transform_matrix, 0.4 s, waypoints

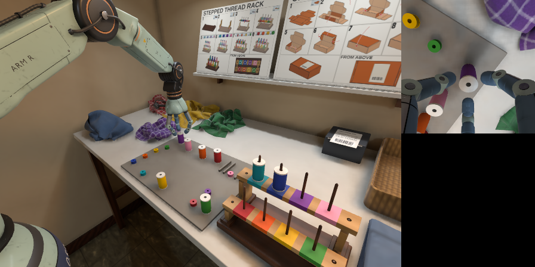R 586 193 851, 0 0 -100, 100 0 0, 39, tips 0 -27 146, 24 14 147, -24 14 146. Base. Camera 108 -431 1228, 62 64 -46, 69 -72 -8
matrix: 0.000 1.000 0.003 0.586 1.000 0.000 -0.005 0.193 -0.005 0.003 -1.000 0.851; gripper: 0.039; thumb: 0.000 -0.027 0.146; index: 0.024 0.014 0.147; middle: -0.024 0.014 0.146
base: 0.000 0.000 0.000

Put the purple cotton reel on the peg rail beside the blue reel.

matrix: -0.002 1.000 -0.001 0.586 1.000 0.002 -0.001 0.193 -0.001 -0.001 -1.000 0.834; gripper: 0.026; thumb: 0.000 -0.019 0.146; index: 0.018 0.011 0.147; middle: -0.019 0.011 0.146
base: -0.001 0.000 0.000
